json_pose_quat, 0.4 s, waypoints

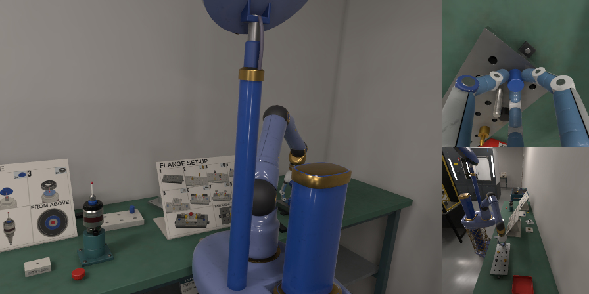R 367 -448 62, 4 2 -100, 99 16 5, 20, tips 0 -18 147, 16 9 146, -15 8 147. Base. Camera -664 606 641, 82 -52 -23, -53 -85 5
{"arm": {"position": [0.367, -0.448, 0.062], "rotation": [0.009, 0.647, 0.762, 0.022], "gripper": 0.020, "thumb": [0.000, -0.018, 0.147], "index": [0.016, 0.009, 0.146], "middle": [-0.015, 0.008, 0.147]}, "base": [0.000, 0.000, 0.000]}

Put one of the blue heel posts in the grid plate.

{"arm": {"position": [0.366, -0.447, 0.084], "rotation": [0.009, 0.651, 0.759, 0.023], "gripper": 0.036, "thumb": [0.000, -0.025, 0.146], "index": [0.023, 0.013, 0.146], "middle": [-0.023, 0.014, 0.147]}}
